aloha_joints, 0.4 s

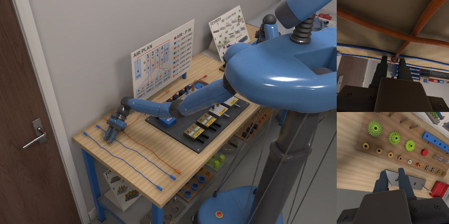R joints 10 44 86 -2 -109 -75, 694 -331 240, 34 -9 -94, 84 -42 34, 24. L joints 43 38 44 -51 -78 -88, 390 738 18, -44 63 -64, -82 -58 0, 24. Torso joints 695. Base. Camera -837 858 1279, 70 -26 -66, -34 -94 2
[0.754, 0.660, 0.759, -0.886, -1.365, -1.543, 0.26, 0.173, 0.771, 1.494, -0.034, -1.909, -1.304, 0.26, 0.695, 0.000, 0.000, 0.000]

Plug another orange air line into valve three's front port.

[0.757, 0.664, 0.746, -0.883, -1.361, -1.543, 0.00, 0.171, 0.772, 1.494, -0.036, -1.910, -1.303, 0.26, 0.695, 0.000, 0.000, 0.000]
